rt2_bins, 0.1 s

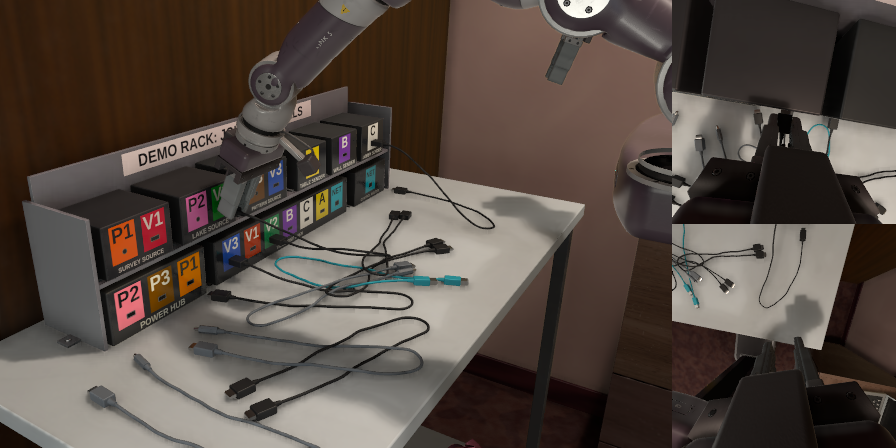R 332 -299 293, 27 11 -96, 35 -94 -1, 29. L 664 256 138, 42 -1 -91, -1 -100 1, 19. Base. Camera 38 977 490, 48 -79 -38, -85 -52 1

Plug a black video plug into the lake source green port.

0 128 128 128 128 128 128 176 132 128 129 127 126 128 254 128 128 128
